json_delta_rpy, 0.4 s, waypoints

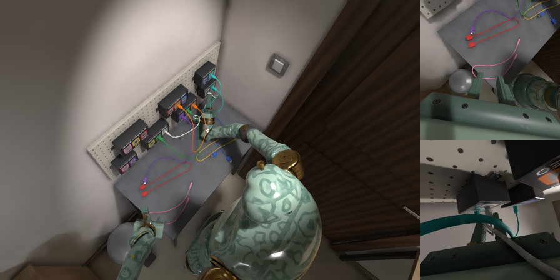R 562 -492 996, 45 -64 62, 4 71 71, 16. L 370 188 992, 24 -44 -87, -87 -50 1, 30. Base. Camera 170 260 2103, 19 -42 -89, -80 -58 11

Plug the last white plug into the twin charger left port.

{"right": {"position": {"x": 8.8, "y": 0.6, "z": 0.6}, "rotation": {"roll": 0.3, "pitch": 0.4, "yaw": 0.4}, "grip": 0.00}, "left": {"position": {"x": 1.0, "y": 0.1, "z": -0.2}, "rotation": {"roll": -0.2, "pitch": 0.2, "yaw": 0.3}}}
